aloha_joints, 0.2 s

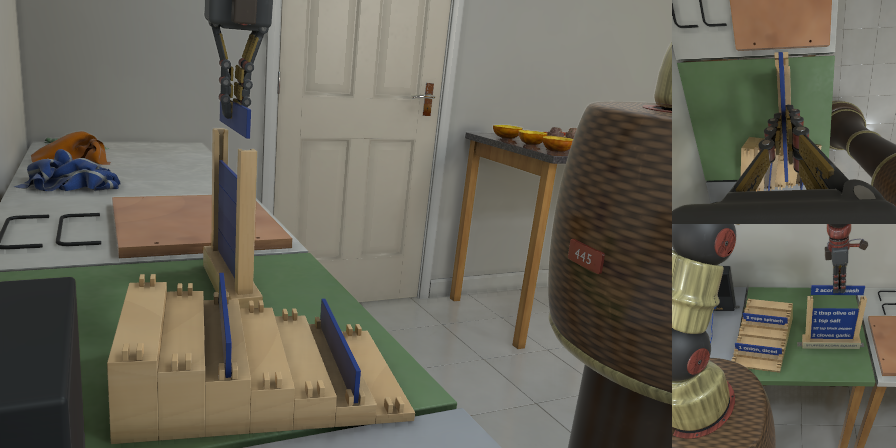R joints 30 32 21 80 -8 42 -119, 602 -361 1109, 1 -12 -99, -100 -8 -1, 4. Torso joints 420. Camera 732 587 1207, -30 -91 -28, -95 29 7
[0.528, 0.552, 0.374, 1.405, -0.136, 0.739, -2.079, 0.03, 0.420]

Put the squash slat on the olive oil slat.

[0.527, 0.561, 0.377, 1.400, -0.137, 0.732, -2.077, 0.00, 0.420]
